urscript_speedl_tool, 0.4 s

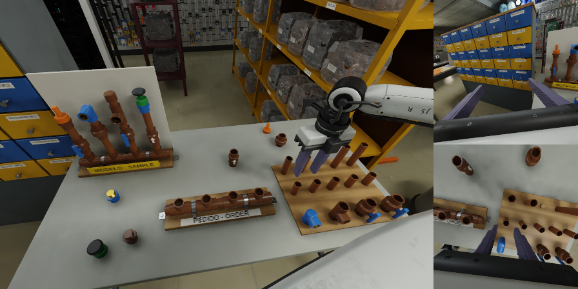R 273 462 350, 0 100 0, 98 0 19, 46. L -584 363 38, -57 21 79, 81 0 58, 128. Base. Head -24 45. Camera 607, 0 71 71, 100 0 0

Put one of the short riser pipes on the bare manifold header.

speedl(in_tool([-0.003, 0.008, 0.117, 0.00, -0.01, 0.10]), a=5) # right
rq_move(163) # right
speedl(in_tool([0.000, 0.000, 0.000, 0.00, 0.00, 0.00]), a=5) # left
rq_move(0) # left
set_base([0.000, 0.000, 0.000])
set_head([0.00, 0.00])
